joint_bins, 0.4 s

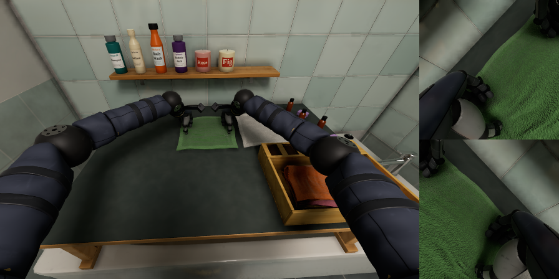R joints 81 14 -76 52 60 -58 25, 754 -83 17, 3 0 -100, 97 25 2, 48, tips 14 15 124, 21 77 125, 4 79 125, -13 78 121, -28 80 109. L joints 88 19 -93 58 67 -54 39, 746 103 17, 3 1 -100, -99 15 -3, 42, tips 15 -20 124, 21 -76 125, 4 -77 125, -13 -77 122, -28 -79 109. Torso joints 540. Base. Head 0 40. Camera 132 0 462, 77 0 -64, 0 -100 0

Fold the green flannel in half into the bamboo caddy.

128 129 128 129 128 128 129 138 129 128 128 128 129 129 128 128 128 128 127 128 128 127 128 129 128 128 129 128 127 129 148 128 131 127 128 126 128 128 128 128 128 128 128 128 128 128 128 128 128 128 128 128
